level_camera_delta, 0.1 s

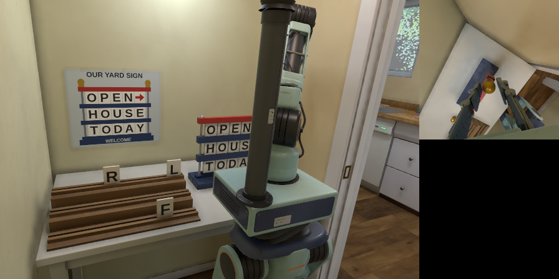R 290 225 1272, 0 100 -1, 94 -1 -33, 42. Base. Camera 572, 2 30 95, 100 -6 0

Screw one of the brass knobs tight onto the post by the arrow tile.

R500500500501500500460 B500500500
